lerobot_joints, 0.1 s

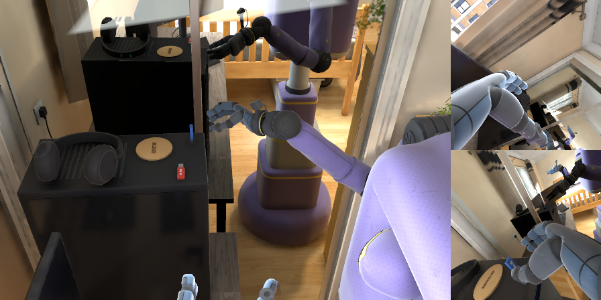R joints -5 30 31 122 6 -61 103, 438 -567 1374, 94 5 -35, 4 -100 -1, 44, tips 17 10 106, 26 70 107, 7 70 107. L joints 32 21 -15 127 66 -55 91, 425 63 1542, -11 -99 13, -98 12 13, 83, tips 17 11 104, 26 -92 107, 7 -92 107. Torso joints 672. Camera 444 391 2008, -3 -80 -61, -100 3 1
{"right_j1.pos": -4.6, "right_j2.pos": 30.5, "right_j3.pos": 30.9, "right_j4.pos": 121.9, "right_j5.pos": 5.7, "right_j6.pos": -60.6, "right_j7.pos": 103.2, "right_grip.pos": 53, "right_thumb_x.pos": 16.8, "right_thumb_y.pos": 10.4, "right_thumb_z.pos": 105.6, "right_index_x.pos": 26.3, "right_index_y.pos": 69.9, "right_index_z.pos": 106.6, "right_middle_x.pos": 7.2, "right_middle_y.pos": 69.9, "right_middle_z.pos": 106.6, "left_j1.pos": 32.0, "left_j2.pos": 21.2, "left_j3.pos": -14.8, "left_j4.pos": 126.8, "left_j5.pos": 66.5, "left_j6.pos": -54.9, "left_j7.pos": 90.8, "left_grip.pos": 100, "left_thumb_x.pos": 16.7, "left_thumb_y.pos": 10.8, "left_thumb_z.pos": 104.2, "left_index_x.pos": 26.3, "left_index_y.pos": -91.7, "left_index_z.pos": 106.6, "left_middle_x.pos": 7.2, "left_middle_y.pos": -91.7, "left_middle_z.pos": 106.6, "t1.pos": 671.7}

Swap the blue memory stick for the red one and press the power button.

{"right_j1.pos": -4.2, "right_j2.pos": 24.3, "right_j3.pos": 30.1, "right_j4.pos": 117.4, "right_j5.pos": 0.2, "right_j6.pos": -46.3, "right_j7.pos": 106.7, "right_grip.pos": 53, "right_thumb_x.pos": 16.9, "right_thumb_y.pos": 10.3, "right_thumb_z.pos": 105.6, "right_index_x.pos": 26.3, "right_index_y.pos": 69.8, "right_index_z.pos": 106.8, "right_middle_x.pos": 7.2, "right_middle_y.pos": 69.3, "right_middle_z.pos": 106.7, "left_j1.pos": 31.8, "left_j2.pos": 21.2, "left_j3.pos": -14.8, "left_j4.pos": 126.8, "left_j5.pos": 66.5, "left_j6.pos": -54.8, "left_j7.pos": 90.6, "left_grip.pos": 100, "left_thumb_x.pos": 16.7, "left_thumb_y.pos": 10.8, "left_thumb_z.pos": 104.2, "left_index_x.pos": 26.3, "left_index_y.pos": -91.7, "left_index_z.pos": 106.6, "left_middle_x.pos": 7.2, "left_middle_y.pos": -91.7, "left_middle_z.pos": 106.6, "t1.pos": 672.6}
